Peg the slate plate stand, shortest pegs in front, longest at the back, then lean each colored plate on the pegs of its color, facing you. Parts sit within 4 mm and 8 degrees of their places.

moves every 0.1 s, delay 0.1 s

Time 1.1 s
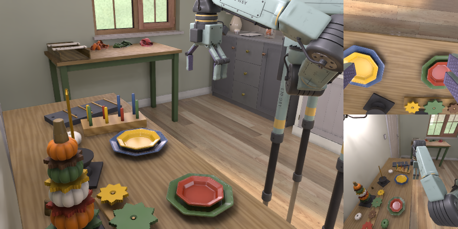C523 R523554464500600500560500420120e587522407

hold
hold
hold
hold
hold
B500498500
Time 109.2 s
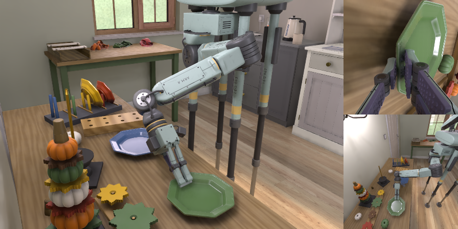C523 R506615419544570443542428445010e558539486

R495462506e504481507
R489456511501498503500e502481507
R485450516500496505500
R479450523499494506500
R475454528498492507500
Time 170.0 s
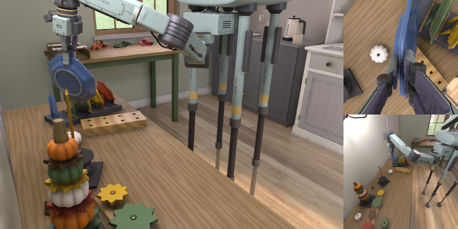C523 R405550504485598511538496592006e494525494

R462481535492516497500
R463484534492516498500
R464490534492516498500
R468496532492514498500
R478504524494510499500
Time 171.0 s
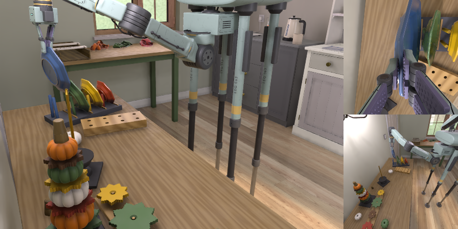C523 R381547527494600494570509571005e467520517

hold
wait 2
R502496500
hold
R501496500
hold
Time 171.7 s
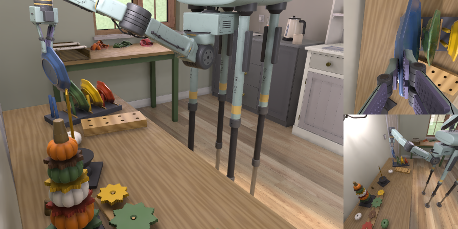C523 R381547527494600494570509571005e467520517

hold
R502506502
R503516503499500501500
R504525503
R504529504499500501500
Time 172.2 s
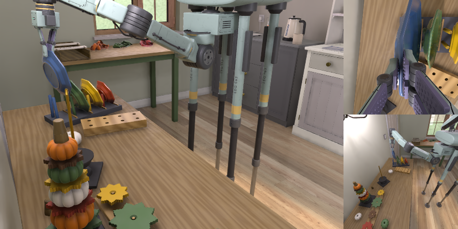C523 R382554528492599492569511571005e469523512

R504530504
R503529503499500500500
R501522500500500499500
R499517499501501498500
R499510499502501498500
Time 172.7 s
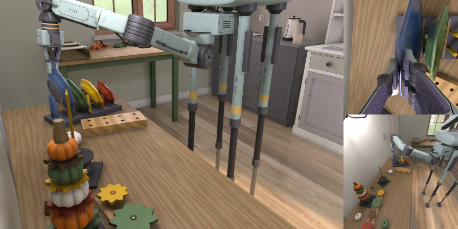C523 R382569529493599492570510571005e471530507

R499506499502500499500
R500503499502500499500
R500502499502500498500
hold
hold
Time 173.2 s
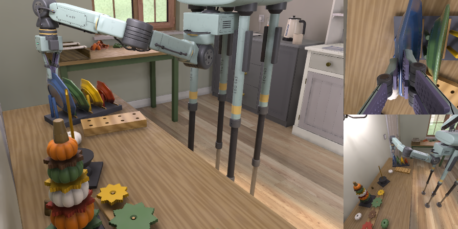C523 R382573528495600495570507571005e469532507

hold
R500497500
hold
hold
hold
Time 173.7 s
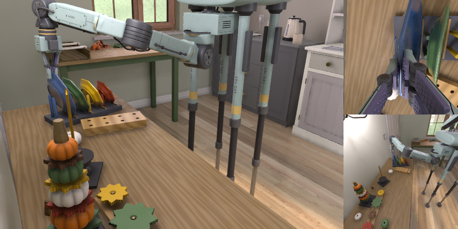C523 R382573528496600495570507571005e469532507

R501500500500500500516
hold
R501500501
hold
hold
hold
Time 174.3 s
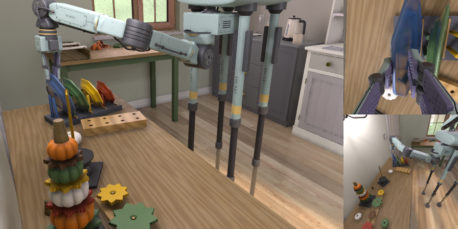C523 R382573528496600495570507571022e469532507

hold
R500500500
R499500499
R498501499
R498501499
R498500499
R498500499
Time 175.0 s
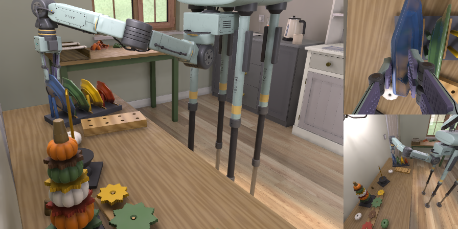C523 R381573527496600495570507571022e469532508

R499500499
R499501499
R499501499
R499501499
R499500499
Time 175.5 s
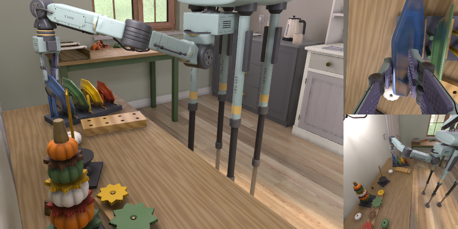C523 R380573526496600495570507571022e468532508

R499500498
R499500499
hold
R500500500
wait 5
R499500501
hold
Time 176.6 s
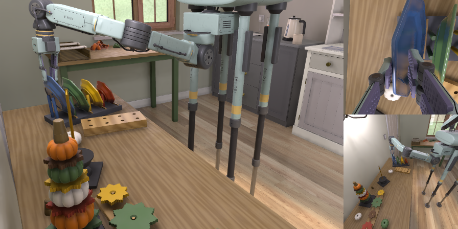C523 R380573526496600495570507571022e468533508

hold
R500501499
R499501499
R498501498
R498501498
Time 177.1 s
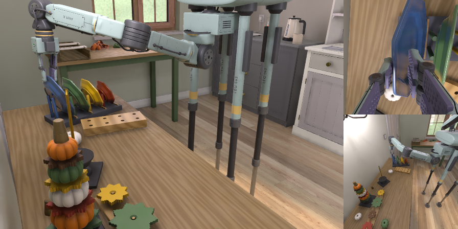C523 R379574525496600495570507571022e468533509

hold
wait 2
R499500499
R499501498
R498501498
R498501498
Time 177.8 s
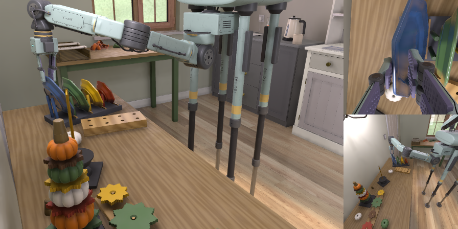C523 R378574525496600495570507571022e467533509

R498501498
R499501498
R499501499
hold
hold
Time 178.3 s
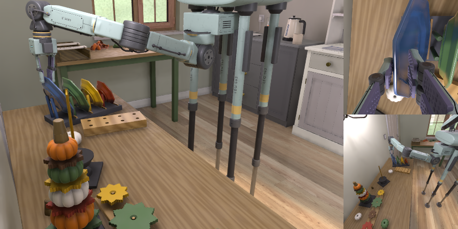C523 R378575524496600495570507571022e467533509

hold
R501491501
R501481501
R501472501
R501468501500500500538
R501463502
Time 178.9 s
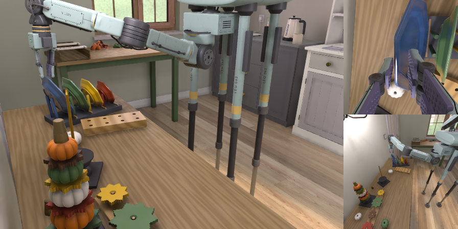C523 R378568524496600495570507571022e466530511

R501462502
R501469501
R501479500
R500490500
hold
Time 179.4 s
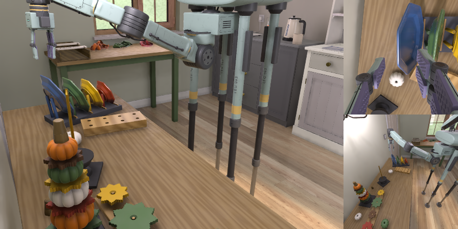C523 R378550525495600495570507571056e465522518

hold
hold
hold
hold
hold
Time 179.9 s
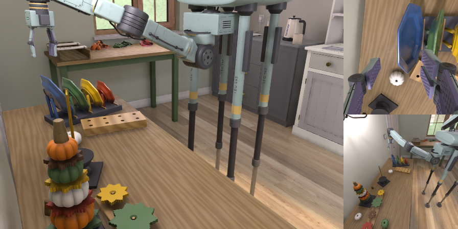C523 R378550525496600495570507571060e465522518

hold
hold
hold
hold
hold
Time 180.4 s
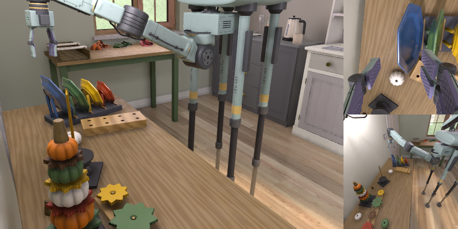C523 R378550525496600495570507571060e465522518

done
